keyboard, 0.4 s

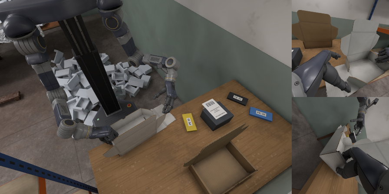R -238 761 297, 35 87 -34, 83 -13 54, 8, tips 15 35 124, 23 59 124, 6 58 124, -10 42 59, -22 40 54. L 21 692 472, -60 70 -39, -44 12 89, 96, tips 15 12 123, 24 -105 125, 6 -106 126, -10 -40 66, -21 -39 60. Base. Camera 1643, -6 79 61, 100 8 0

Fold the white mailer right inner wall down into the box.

R> f8 x8 thumb 0 4 -1 index 0 -3 0 middle 0 -3 -1 ring 0 1 -1
